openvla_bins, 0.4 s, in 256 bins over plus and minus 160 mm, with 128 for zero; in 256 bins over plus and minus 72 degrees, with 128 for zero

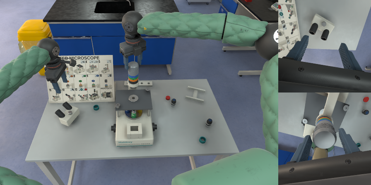R -29 -134 923, -2 70 72, 84 -38 39, 61. L -381 -34 955, -2 71 71, -13 70 -70, 69. Camera 950, 2 -71 -71

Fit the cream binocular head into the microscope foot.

161 111 107 128 129 128 140 118 161 166 129 84 84 176
